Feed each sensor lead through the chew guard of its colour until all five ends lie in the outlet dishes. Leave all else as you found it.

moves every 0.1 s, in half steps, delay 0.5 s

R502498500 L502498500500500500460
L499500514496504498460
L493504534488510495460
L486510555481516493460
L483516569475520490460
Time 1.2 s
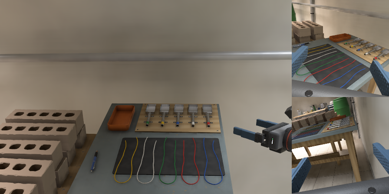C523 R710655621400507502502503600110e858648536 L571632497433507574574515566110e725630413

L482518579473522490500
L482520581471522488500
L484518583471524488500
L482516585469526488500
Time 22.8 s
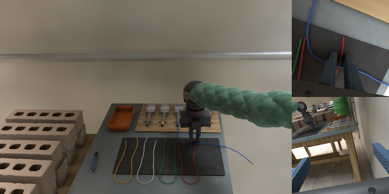C523 R709655621400507502502503600110e858647535 L540680561500599516600500501013e601595446

hold
L502498500500500500497
hold
L504498500500500500497
hold
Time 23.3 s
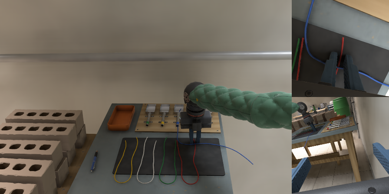C523 R709655621400507502502503600110e858647536 L540681561500599516600500501013e601596446

hold
L502494500
L504482502
L508470507500502500509
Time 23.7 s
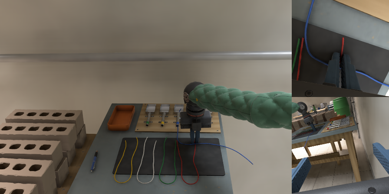C523 R709655621400507502502503600110e858647536 L540681561500599516600500501002e601596446

L525468520500510500500
L543478535500520500500
L559490547500528500500e496510524
L564498553500532500500
L554504550500526500500
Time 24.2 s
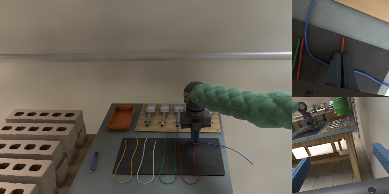C523 R709655621400507502502503600110e858647536 L540680561500599516600500500002e601595446

L539506545502516500500
L521506536
L514508529500502500500
L507502517
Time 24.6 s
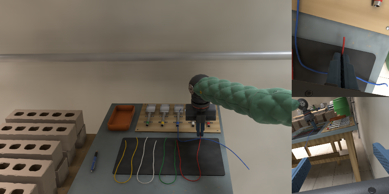C523 R709655621400507502502503600110e858647536 L549677569503599515599500485003e600596449

hold
hold
hold
hold
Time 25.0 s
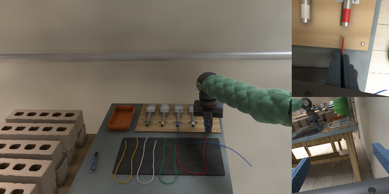C523 R709655621400507502502503600110e858647535 L556679578504599516597500475003e601601455

L502498504
L501498508
L503496510
L503496510
L505496514
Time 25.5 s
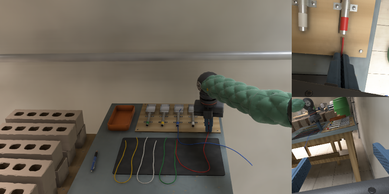C523 R709655621400507502502503600110e858647535 L557679579504599515597500475003e601601456

L505496518
L504496522
L504496522502500500517
L505496514
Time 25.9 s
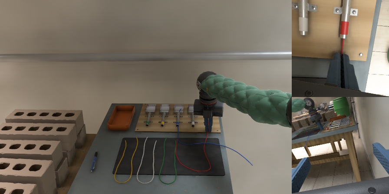C523 R709655621400507502502503600110e858647535 L557679581504599515597500475003e601602458

hold
hold
L502492496500500500528
L499480484506500498500
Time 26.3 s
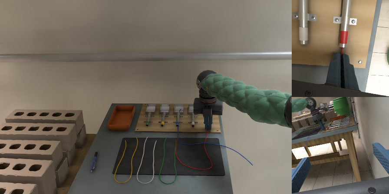C523 R709655621400507502502503600110e858647535 L557679586504599516597500475009e601604462

L496468470512500497500
L493468457516500497500
L493476453514500497500
L496486468510500497500
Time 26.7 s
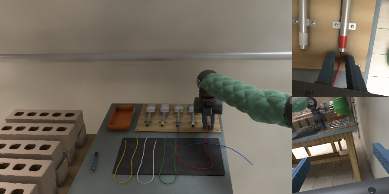C523 R709655621400507502502503600110e858647535 L557679586505599516597500475041e601604462

hold
hold
L504496502
L502498496498500502468
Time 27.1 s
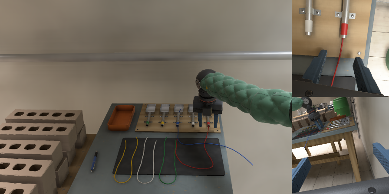C523 R709655621400507502502502600110e858647535 L556674578506597525597500475048e602599450

L496504476494502504500e492488497
L489512457488506503500
L484520445486508505500
L484526445484508505500
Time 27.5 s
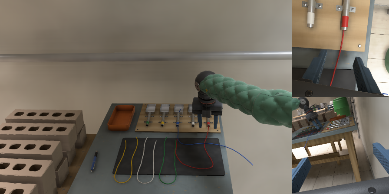C523 R709655621400507502502503600110e858647536 L555674577507596527597500475048e602598449

L491524463490506503500
L499518488
L502510498
hold
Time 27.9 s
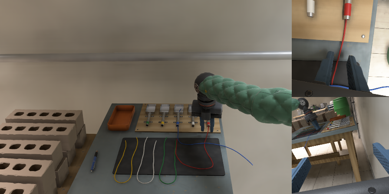C523 R709655621400507502502503600110e858647535 L553677570506598520596500471016e600595447

L502498500500500500484
hold
hold
hold
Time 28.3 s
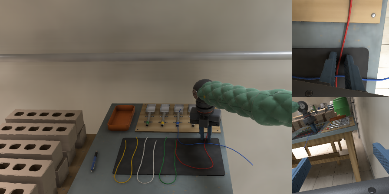C523 R709655621400507502502503600110e858647536 L552681565505599515595500469016e600594446

L502496500
L506490506
L509482517500498500500
L516482533500492502500
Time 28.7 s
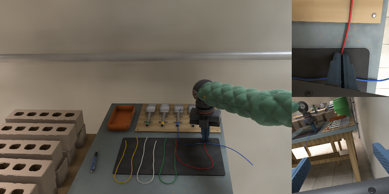C523 R709655621400507502502503600110e858647536 L551681565505599515595500469002e600595446

L521490546500488502500
L522496554500486500500
L520496558500486500500
L516498549500488500500
L513498545500488500500
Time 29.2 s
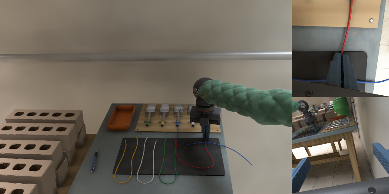C523 R709655621400507502502503600110e858647536 L552680568505599515595500470002e600595447

L509496535500490500500
L508498527500494502520
L505496514
L504496506500498500500
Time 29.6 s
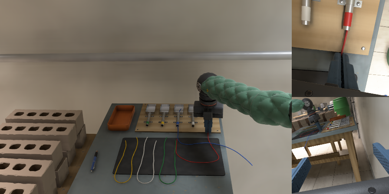C523 R709655621400507502502503600110e858647536 L556680580503599516598500481002e602603457

hold
hold
hold
L504494498502500500526
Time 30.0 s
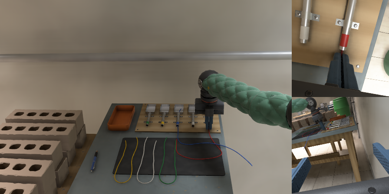C523 R709655621400507502502503600110e858647535 L558680586502599515599500485002e602606461

L503484490504498500500
L502474480508496501500e496482470
L497470458512494499500
L496474442514494497500
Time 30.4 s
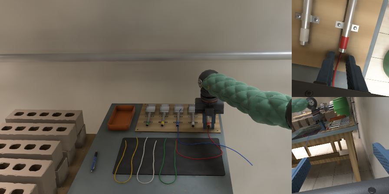C523 R709655621400507502502503600110e858647535 L558680586502599515599500486022e603606462

L498480444512494499500
L501486460510494499500
L502492480
L501496492
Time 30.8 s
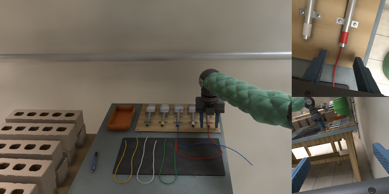C523 R709655621400507502502503600110e858647536 L558677583502598519599500488048e602604458

hold
L502496500
L502496498500498502468
L503502486496488502500
